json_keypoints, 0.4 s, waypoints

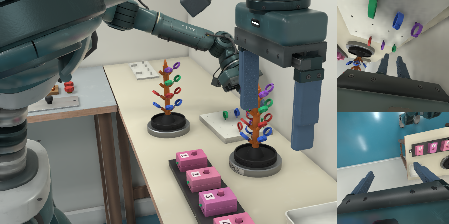R 315 -363 324, 0 0 -100, 0 100 0, 110. L 610 246 75, 25 -66 -71, 95 29 6, 23. Base. Camera 88 -767 515, 24 90 -37, 96 -27 -5
{"right": {"points": [315.2, -362.6, 443.8, 315.2, -427.6, 323.9, 315.1, -297.6, 323.8]}, "left": {"points": [580.3, 325.7, 159.8, 630.2, 252.4, 76.1, 589.4, 239.9, 73.7]}, "base": [0.0, 0.0, 0.000]}

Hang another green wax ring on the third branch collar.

{"right": {"points": [314.9, -362.4, 443.9, 315.0, -427.4, 323.9, 314.9, -297.4, 323.9]}, "left": {"points": [589.0, 309.2, 120.8, 638.0, 235.3, 37.1, 597.2, 222.9, 35.1]}, "base": [0.0, 0.1, 0.000]}
